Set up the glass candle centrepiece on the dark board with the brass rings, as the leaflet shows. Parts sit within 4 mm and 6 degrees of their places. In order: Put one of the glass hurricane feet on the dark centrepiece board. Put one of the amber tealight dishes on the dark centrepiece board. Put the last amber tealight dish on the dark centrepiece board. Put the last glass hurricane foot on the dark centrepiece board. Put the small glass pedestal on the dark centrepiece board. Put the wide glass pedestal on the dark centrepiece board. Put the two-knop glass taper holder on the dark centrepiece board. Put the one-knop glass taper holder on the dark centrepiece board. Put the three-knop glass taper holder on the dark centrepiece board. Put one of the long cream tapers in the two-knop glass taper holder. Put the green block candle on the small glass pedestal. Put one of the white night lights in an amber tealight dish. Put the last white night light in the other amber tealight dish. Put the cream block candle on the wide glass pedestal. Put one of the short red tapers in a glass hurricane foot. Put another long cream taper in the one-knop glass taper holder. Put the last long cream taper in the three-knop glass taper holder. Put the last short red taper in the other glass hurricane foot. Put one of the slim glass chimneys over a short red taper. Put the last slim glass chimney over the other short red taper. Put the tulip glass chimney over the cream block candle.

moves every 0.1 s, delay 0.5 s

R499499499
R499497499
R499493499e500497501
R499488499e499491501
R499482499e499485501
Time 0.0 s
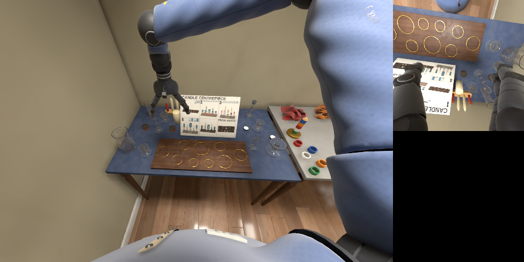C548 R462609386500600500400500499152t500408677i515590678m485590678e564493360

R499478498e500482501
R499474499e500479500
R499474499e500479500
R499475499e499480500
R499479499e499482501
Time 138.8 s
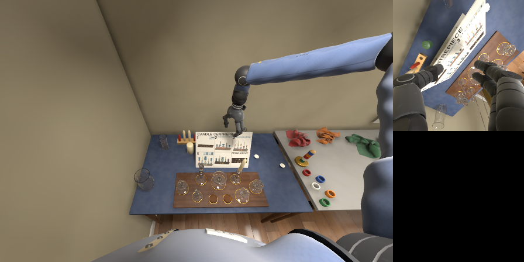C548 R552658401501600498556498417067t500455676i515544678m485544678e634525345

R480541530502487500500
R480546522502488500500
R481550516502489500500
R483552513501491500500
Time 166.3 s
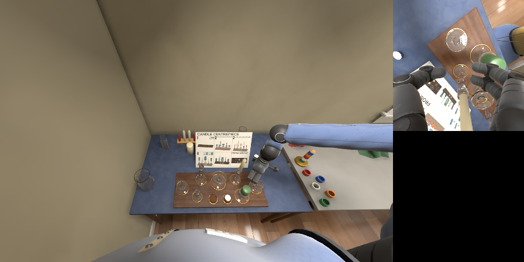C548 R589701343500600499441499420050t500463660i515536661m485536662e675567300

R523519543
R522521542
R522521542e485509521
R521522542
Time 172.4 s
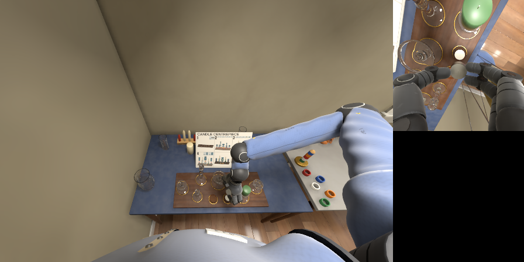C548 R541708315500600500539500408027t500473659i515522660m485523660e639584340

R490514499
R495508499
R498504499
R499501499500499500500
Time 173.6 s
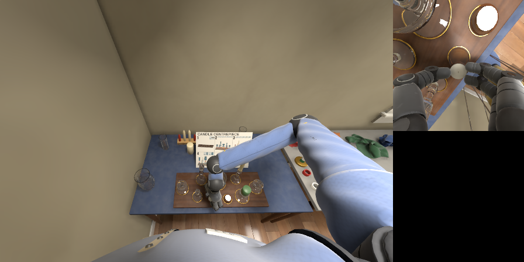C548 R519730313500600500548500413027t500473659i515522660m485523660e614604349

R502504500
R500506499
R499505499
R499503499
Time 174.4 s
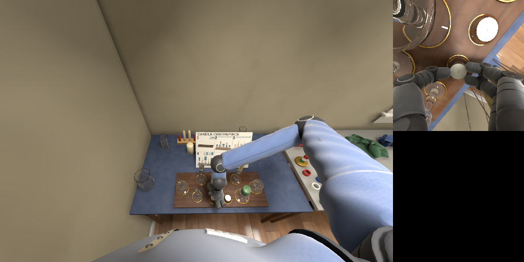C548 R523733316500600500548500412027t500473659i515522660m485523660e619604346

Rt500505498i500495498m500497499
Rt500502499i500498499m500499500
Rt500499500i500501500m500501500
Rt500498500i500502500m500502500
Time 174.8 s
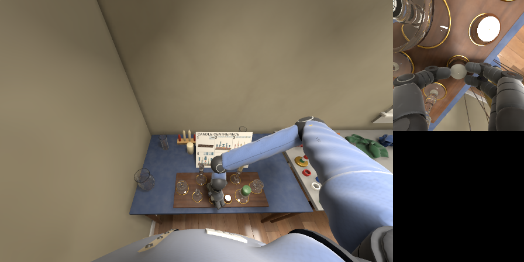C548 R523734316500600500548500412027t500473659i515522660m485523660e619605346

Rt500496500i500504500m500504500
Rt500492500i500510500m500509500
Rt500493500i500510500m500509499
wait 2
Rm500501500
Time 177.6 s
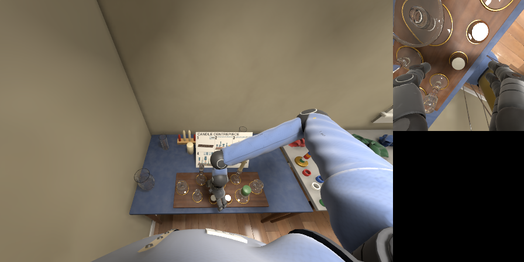C548 R523722316500600500548500412142t500419679i515584680m485584680e619597349

R492485501t500512500i500488500m500488500
R483480502500498500500t500509499i500489499m500489499
R473477504500496500500t500507500i500489500m500489500
R461476507500493500500t500506500i500488500m500488500
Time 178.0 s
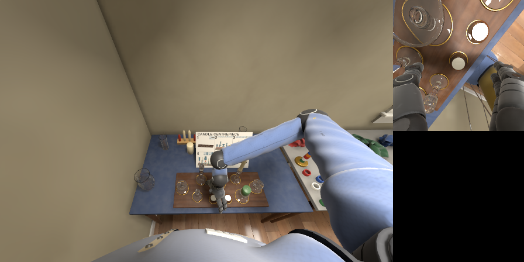C548 R523722316500600500548500412152t500409677i515590678m485590678e619597349

R453477510499490501500t500506500i500488500m500488500e458486522
R450479512499487501500t500507500i500488500m500488500e452474526
R451481514499485501500t500507500i500488500m500488500e450466526
R454484516499483501500t500508500i500488500m500488500e459472520
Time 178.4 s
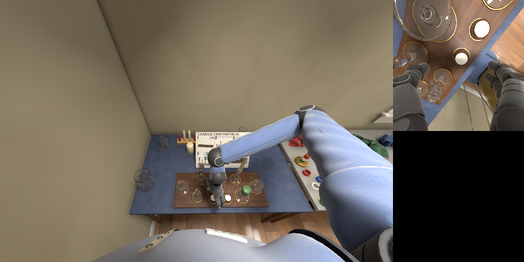C548 R519716317500600500550500413129t500423677i515574678m485574678e615595352

R457486518498482502500t500509500i500490500m500490500e470481512
R463489521498482502500t500509500i500495500m500495500
R468491524499482502500t500510500i500497500m500497500
R473493526499482502500t500510500
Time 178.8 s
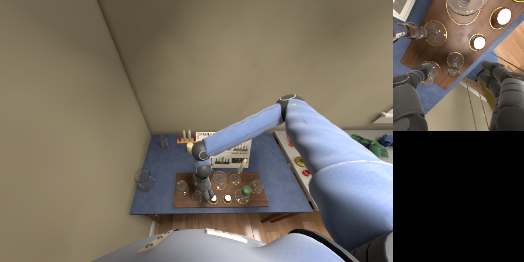C548 R500707321499600499563500422106t500431677i515560678m485560678e597588362

R475494529498482502500t500498500i500498500m500498500
R479495531498483501500t500501500i500495500m500495500
R482495532499483501500t500501500i500499500m500499500
R484495532499482501500t500507500i500498500m500498500
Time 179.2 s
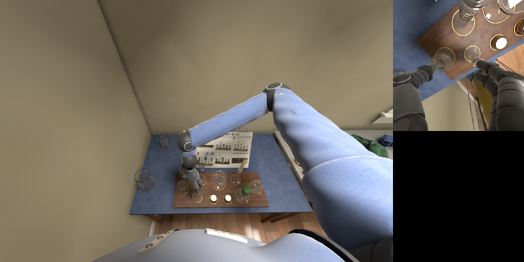C548 R484702330498600496581500441085t500442677i515549678m485549678e580578369

R485495532498482501500t500502500i500502500m500502500
R486495532498483501500t500501500i500500499m500500499
R487495533499483501500t500501500i500502500m500502500
R488495534499482500500i500501500m500501500e482486503
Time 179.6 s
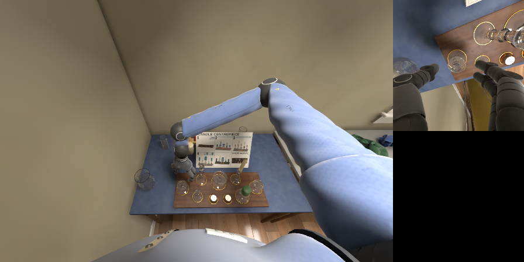C548 R474700342498600492593500464078t500446677i515546678m485546678e574574371

R489495534498482500500e479486503
R489495535498482500500e476485503
R491496536499482500500
R492496538499482500500
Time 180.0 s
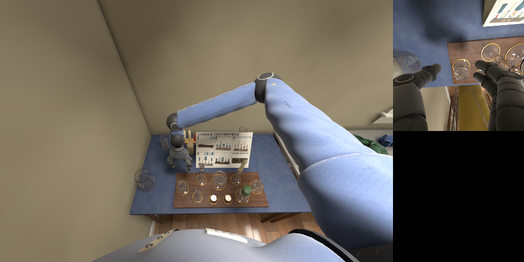C548 R469698356499599489599500489074t500449677i515546678m485546678e568570372

R494496541499483500500
R497497543499483499500
R501498546499482499500
R511501547499483499500e481500499
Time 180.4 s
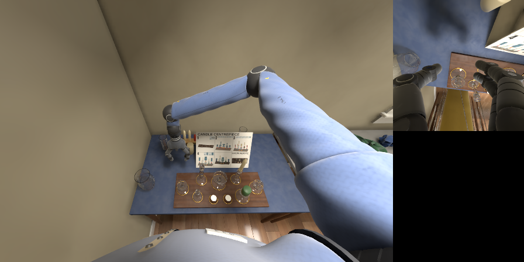C548 R465697371502599486599500516074t500450677i515547678m485547678e560563373

R520504545499485499500e488504499
R530509538500487499500
R533512531501490499500
R531516520500493499500
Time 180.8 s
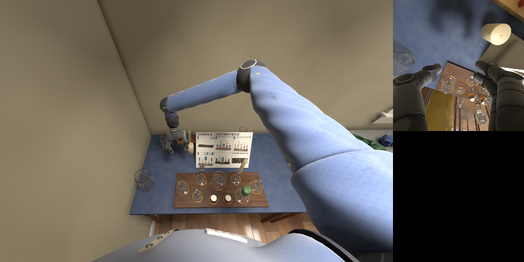C548 R463696389507599484592500540074t500450677i515547678m485547678e550558373

R524517512
R514515506501498500500
R506511502
R501506500
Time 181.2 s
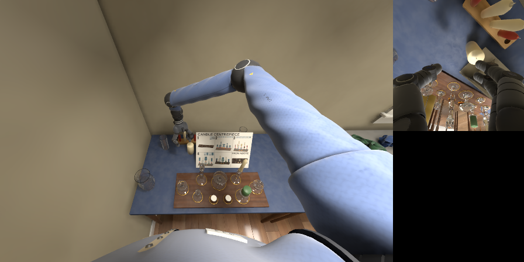C548 R473699407511598484581500559074t500450677i515547678m485547678e545558373

R500503499
hold
hold
hold
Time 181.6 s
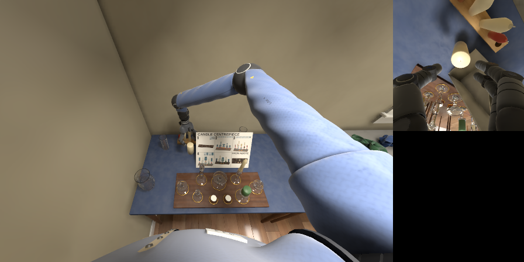C548 R482706412512598484578500563074t500450677i515547678m485547678e547561373

R499509499t500505499i500495500m500495500
R499520500
R499528500t500505500i500495500m500495500
R499529500t500505500i500495500m500495500
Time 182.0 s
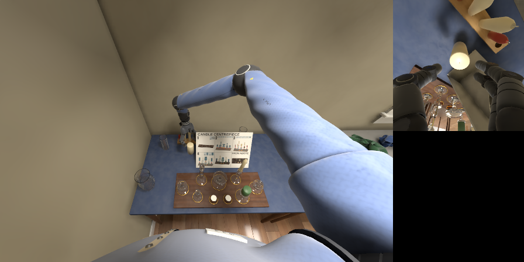C548 R482707412512598485578500563074t500450677i515547678m485547678e547562373

R499524498t500505500i500495500m500495500
R500515499t500505500i500495500m500495500
R500506499t500505500i500495500m500495500
Rt500505500i500495500m500495500
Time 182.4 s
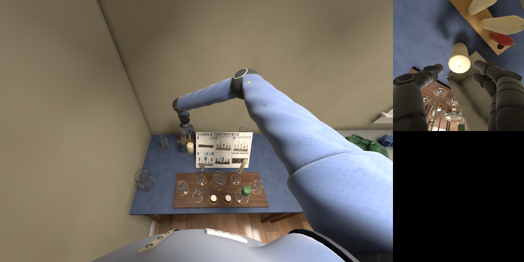C548 R482713413512598485578500563066t500455676i515543678m485543678e546565373

Rt500505500i500495500m500495500
Rt500499500i500499500m500495500
Rt500504499i500497499m500497499
Rt500513497i500490498m500491498
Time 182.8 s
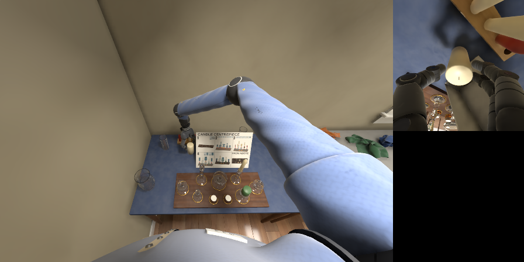C548 R483722412512598484578500563055t500460676i515538678m485538678e543573371

Rt500522494i500485496m500486496
Rt500522493i500484496m500485496
R499497499t500522494i500482496m500483496
R499494499t500522494
R498488499
R495479495
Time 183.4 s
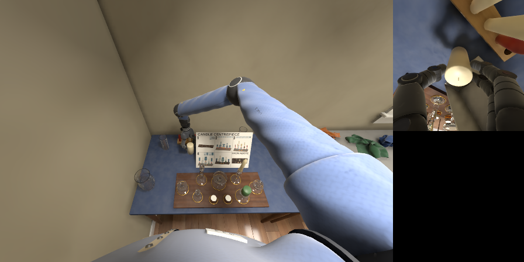C548 R483722412512598485578500563048t500463676i515534678m485534678e543573371

R489470489
R481465480
R476462471
R478463463
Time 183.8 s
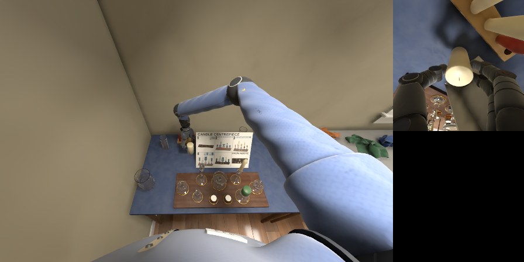C548 R483722412512598485578500563046t500465676i515534678m485534678e543573371

R486464460
R501467458
R515470458
R529475461
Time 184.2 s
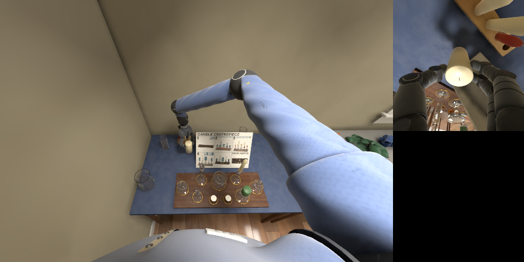C548 R478711408512598485578500563046t500465676i515534678m485534678e545565372

R538479465
R544482470
R546483473
R548484476
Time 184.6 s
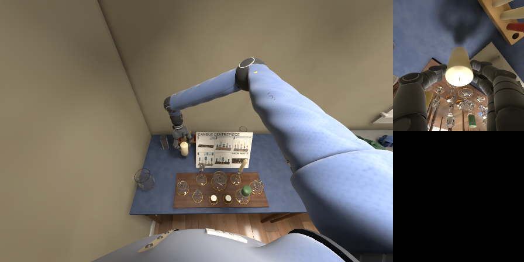C548 R473697393512598486578499563046t500465676i515534678m485534678e550555373

R549484478
R549487477
R548491474499500500500e550492486
R546496469e547496485
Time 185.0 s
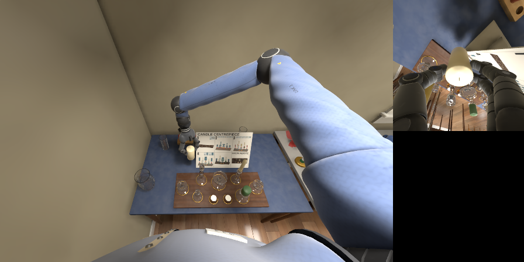C548 R487688378512598486578499563046t500465676i515534678m485534678e568548373

R542500466e543500485
R538506461e538506486
R534511461e533510487
R528514466e527512489
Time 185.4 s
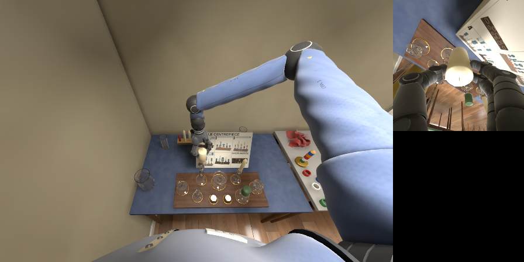C548 R508682369512598486578500563046t500465676i515534678m485534678e589543368

R520516474e519513492
R511514484e510511496
R504511491
R500506497
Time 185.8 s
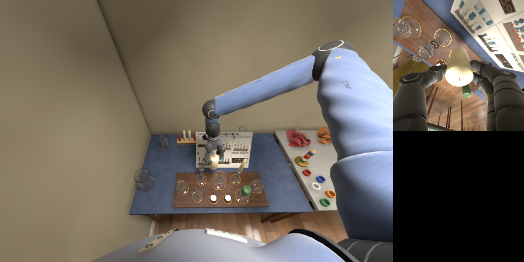C548 R525683355511598486578500563046t500465676i515534678m485534678e607542362

R500503498
R500500498
hold
hold
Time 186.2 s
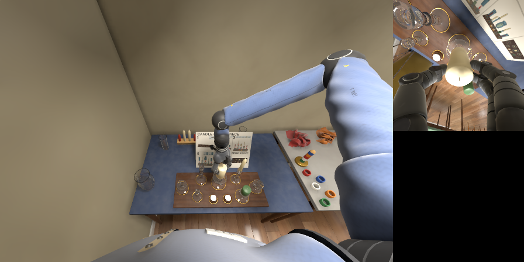C548 R535690344512598485578500563046t500465676i515534678m485534678e614547359

hold
R498500500
R497501500
R497502500
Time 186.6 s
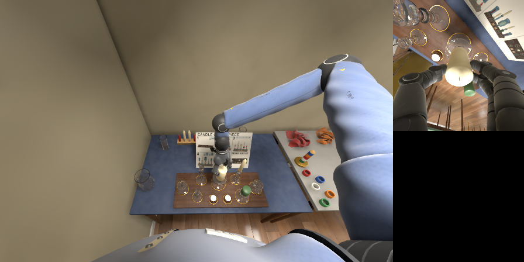C548 R535693343512598485578500563046t500465676i515534678m485534678e615549359

R498502500501500500500
R498503500
R499505499
R499506499
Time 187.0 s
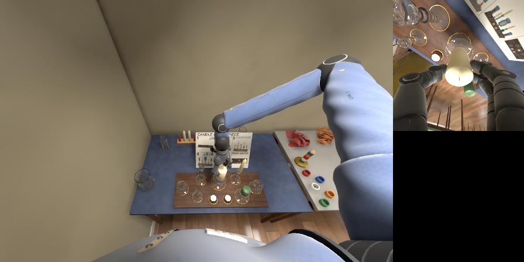C548 R535694344512598485578500563046t500465676i515534678m485534678e615550359

R499505499
hold
hold
hold
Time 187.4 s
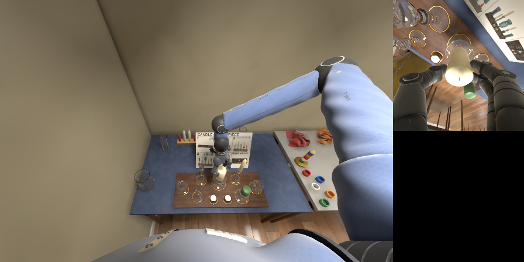C548 R535695344512598486578500563046t500465676i515534678m485534678e614551360

hold
hold
R499499499t500511497i500491498m500491498
Rt500501500i500499500m500499500
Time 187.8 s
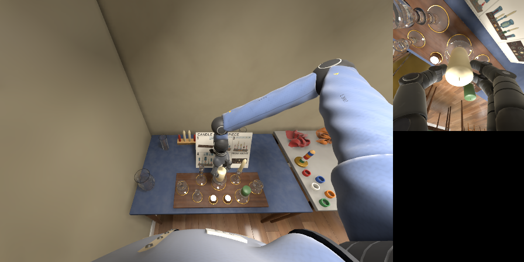C548 R535698344512598486578500563046t500465676i515534678m485534678e614553360

Rt500499500i500501500m500502500
Rt500498500i500503500m500503500
Rt500497500i500504500m500504500
Rt500494500i500507500m500506500
Ri500505500
R499499499
Rt500499500m500502500
hold
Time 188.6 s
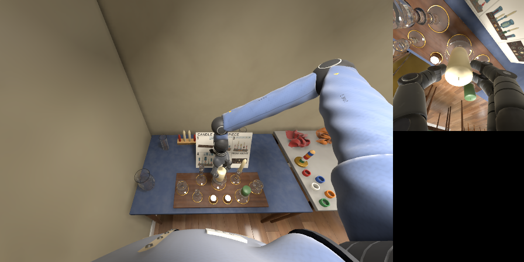C548 R535698344512598486578500563051t500462677i515536678m485536678e614553360

hold
hold
R499494499
R499486499
R499478499
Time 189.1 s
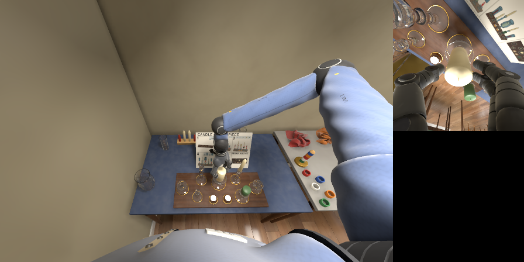C548 R535698344512598486578500563062t500457677i515542678m485542678e614553360

R499474499
R499476499
R499482499e505487497
R499489499e503492498
R499495499e502495499
hold
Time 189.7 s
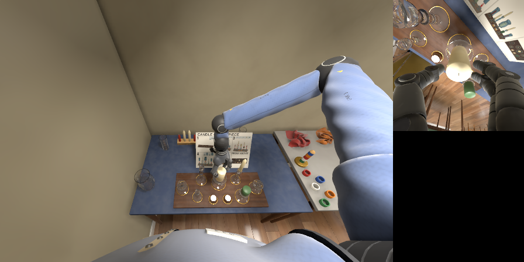C548 R535693344512598486578500563063t500457677i515542678m485542678e615550359

hold
hold
R496494502500501500500t500505500i500495500m500495500
R492489506
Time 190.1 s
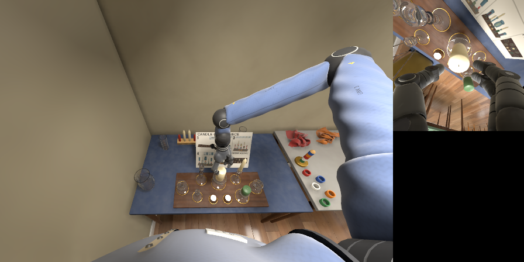C548 R535685344512598486578500563063t500457677i515542678m485542678e616543359

R485487514500503500500t500505500i500495500m500495500
R478488522500506500500t500505500i500495500m500495500
R471489531501511500500t500502500i500498500m500498500
R467490535501515500500t500509498i500493499m500493499
